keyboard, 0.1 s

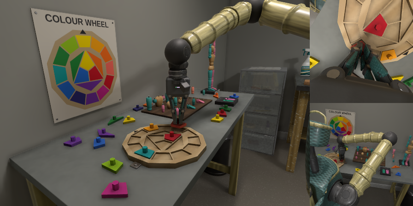R 75 235 625, 0 100 0, -100 0 9, 8. Base. Camera 297, -1 27 96, 100 4 0

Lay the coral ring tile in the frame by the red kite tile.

> d1 f2 x8
